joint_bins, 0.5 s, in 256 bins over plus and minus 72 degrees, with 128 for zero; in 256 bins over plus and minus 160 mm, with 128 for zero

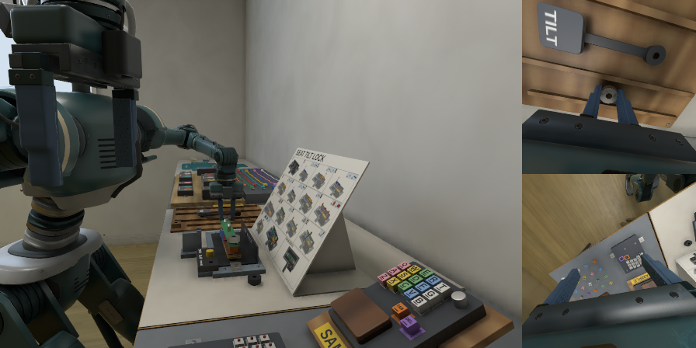R joints 11 121 3 103 123 -96 12, 334 -448 297, 0 0 -100, 0 100 0, 110. L joints 68 84 -84 133 77 -80 -23, 306 324 23, 0 1 -100, 95 30 1, 27. Torso joints 348. Base. Camera 518 -736 332, -9 99 -15, 100 9 1

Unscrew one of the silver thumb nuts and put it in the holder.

128 128 128 128 128 128 128 255 128 128 128 128 128 128 128 90 128 128 128 128
